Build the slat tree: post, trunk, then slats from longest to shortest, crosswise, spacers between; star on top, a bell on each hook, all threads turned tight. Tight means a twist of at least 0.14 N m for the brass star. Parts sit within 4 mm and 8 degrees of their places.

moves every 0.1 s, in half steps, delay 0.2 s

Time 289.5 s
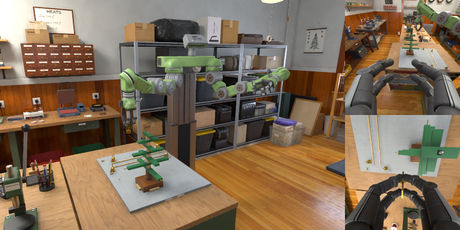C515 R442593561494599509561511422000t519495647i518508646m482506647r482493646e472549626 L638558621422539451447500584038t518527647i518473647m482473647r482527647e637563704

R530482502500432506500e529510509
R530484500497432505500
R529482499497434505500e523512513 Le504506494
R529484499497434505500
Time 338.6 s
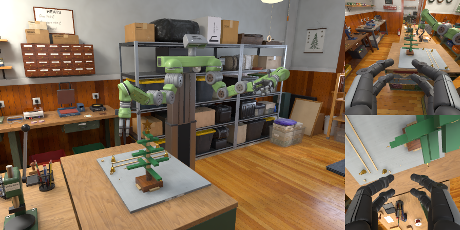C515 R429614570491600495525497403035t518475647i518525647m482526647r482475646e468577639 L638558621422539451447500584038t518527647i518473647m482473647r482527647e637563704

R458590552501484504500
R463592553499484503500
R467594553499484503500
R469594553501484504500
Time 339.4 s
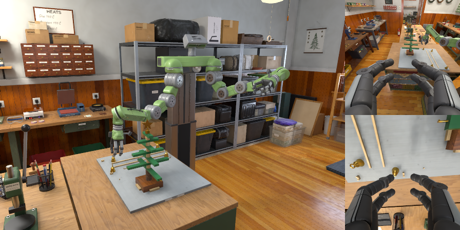C515 R413652590489599494547500412035t518475647i518525647m482526647r482475646e466601654 L638558621422539451447500584038t518527647i518473647m482473647r482527647e637563704

R496542512499498503500
R499518504
hold
R501496502500500500500
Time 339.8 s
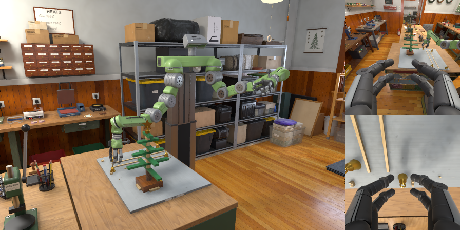C515 R409667595489599493552500415035t518475647i518525647m482526647r482475646e466607659 L638558621422539451446500584038t518527647i518473647m482473647r482527647e637563704

hold
hold
R501498504
hold
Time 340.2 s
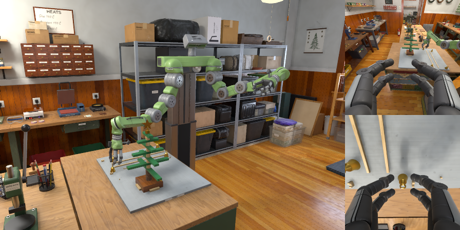C515 R409667595488599493552500415035t518475647i518525647m482526647r482475646e466608659 L638558621422539451446500584038t518527647i518473647m482473647r482527647e637563704

R501512502500506500500
R501528497498514501500
R501538497498514501500
R502540499498510501500
R501536502
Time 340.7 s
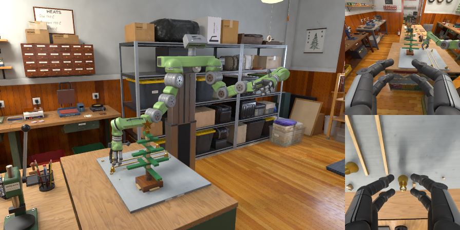C515 R409672595488599493547500412035t518475647i518525647m482526647r482475646e466608658 L638558621422539451446500584038t518527647i518473647m482473647r482527647e637563704

R501530504501502502500
R501518504
R501504502
hold
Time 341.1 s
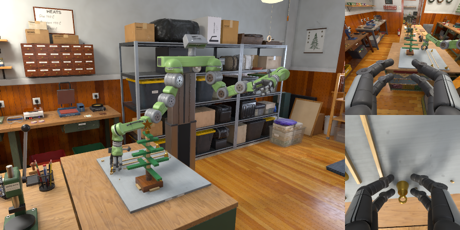C515 R409679595488599494544500410035t518475647i518525647m482526647r482475646e466608658 L638558621422539451446500584038t518527647i518473647m482473647r482527647e637563704

Rt500502499i500499500m500499500r500501500
Rt500508499i500493500m500494500r500506500
Rt500512500i500488500m500488500r500511500
Rt500507500i500492500m500492500r500508500
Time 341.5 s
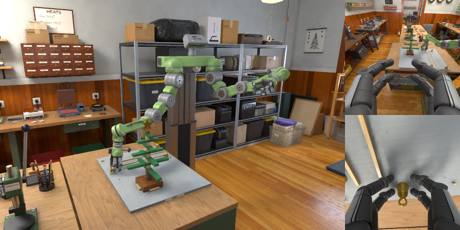C515 R409679595487599494544500410033t518476647i518525646m482525646r482475646e466608657 L638558621422539451446500584038t518527647i518473647m482473647r482527647e637563704

Rt500501499i500495498m500495498r500505498
Rt500502498i500494497m500491496r500509496
R501502504t500505497i500491496m500487495r500512495
Ri500493497
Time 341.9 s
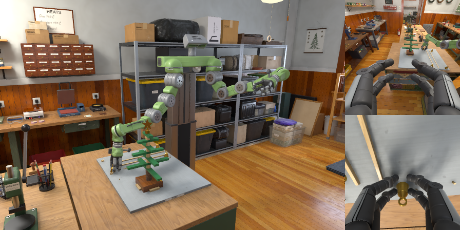C515 R409679594487599494544500410016t518485646i518516646m482520647r482480647e466608657 L638558621422539451446500584038t518527647i518473647m482473647r482527647e637563704

hold
hold
hold
hold
